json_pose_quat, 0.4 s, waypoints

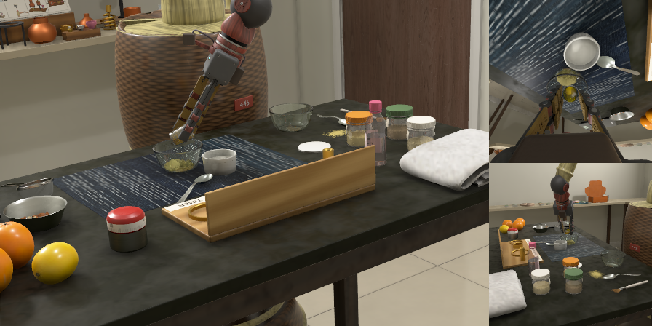R 380 -318 89, -34 -41 -85, 77 -63 0, 33. Camera 1656 -1291 540, -71 63 -32, 68 73 -6
{"arm": {"position": [0.380, -0.318, 0.089], "rotation": [0.118, 0.869, 0.412, -0.249], "gripper": 0.033}}

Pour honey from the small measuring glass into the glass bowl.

{"arm": {"position": [0.381, -0.317, 0.086], "rotation": [0.134, 0.860, 0.407, -0.278], "gripper": 0.028}}
